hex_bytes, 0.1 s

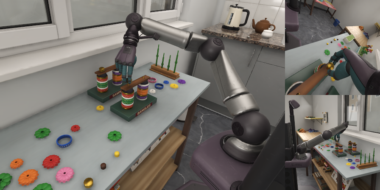R -30 358 701, 0 100 0, -20 0 -98, 21, tips 15 29 124, 24 66 126, 6 65 125, -10 43 56, -22 42 51. Base. Camera 536, 4 53 85, 100 -8 0

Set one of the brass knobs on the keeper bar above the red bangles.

800800800800800800EE7800800800800800800800800800800800800800800800800800800
